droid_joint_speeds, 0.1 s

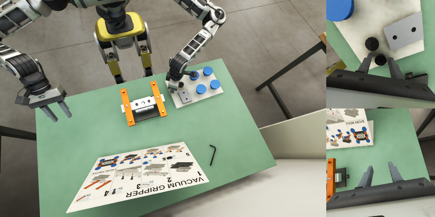R joints 62 72 -56 118 -117 74 42, 491 -318 187, 58 2 -82, 4 -100 0, 43. L joints 64 46 -78 105 -110 87 115, 420 189 24, 1 0 -100, 84 -54 1, 46. Torso joints 414. Base. Camera 758 -6 762, -30 13 -94, 30 95 4

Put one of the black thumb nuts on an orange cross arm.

[0.00, 0.00, 0.00, 0.00, 0.00, 0.00, 0.00, 0.60, 0.00, 0.00, 0.00, 0.00, 0.00, 0.00, 0.00, 0.94, 0.000, 0.000, 0.000, 0.00]
